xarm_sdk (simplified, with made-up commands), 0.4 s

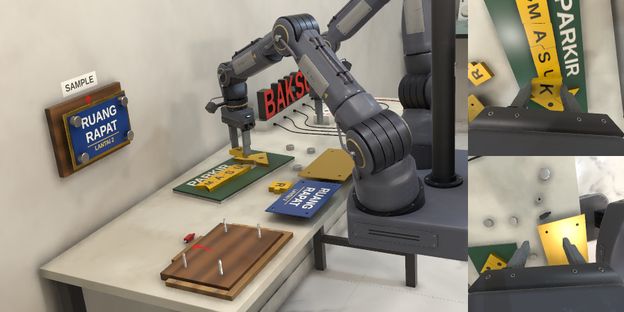R 338 -213 126, 0 0 -100, -98 18 0, 64. L 556 -50 82, 0 1 -100, 88 -48 0, 54. Base. Camera -345 1438 682, 50 -80 -34, -86 -49 -11
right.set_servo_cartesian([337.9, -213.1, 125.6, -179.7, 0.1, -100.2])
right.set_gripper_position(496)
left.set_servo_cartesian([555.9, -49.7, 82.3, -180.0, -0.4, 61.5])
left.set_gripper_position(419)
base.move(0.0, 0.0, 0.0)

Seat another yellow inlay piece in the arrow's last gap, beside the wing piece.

right.set_servo_cartesian([338.3, -213.2, 125.8, -179.9, -0.2, -100.3])
left.set_servo_cartesian([561.8, -83.3, 52.4, -180.3, -0.1, 80.0])
left.set_gripper_position(343)
base.move(-0.2, -0.1, 0.0)
